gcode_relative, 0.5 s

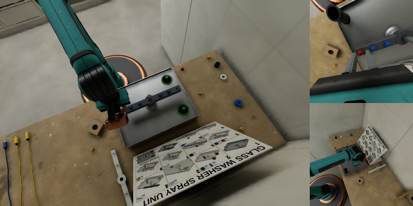R 485 110 138, 0 0 -100, 2 100 0, 27. Camera 725 220 712, -36 6 -93, 29 95 -6

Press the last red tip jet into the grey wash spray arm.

G91 G1 X-41.5 Y85.2 Z9.7 A-0.2 B-0.1 C2.1 S36.0
